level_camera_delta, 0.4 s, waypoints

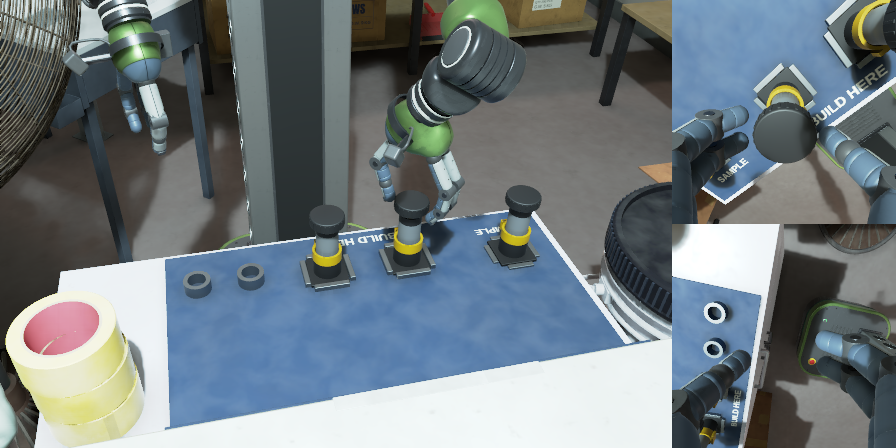R -250 466 782, 0 100 0, -50 0 87, 51, tips 0 -35 145, 12 33 146, -12 34 147. L 108 546 732, 1 100 -1, -82 1 57, 56, tips 0 37 146, 12 -36 147, -12 -36 146. Base. Camera 663, 0 63 78, 100 0 0

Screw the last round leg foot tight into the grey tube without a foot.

R500500500500500500501t500501500i500500500m500500500 L500500500500386501500t500500500i500500500m500500500 B500500500
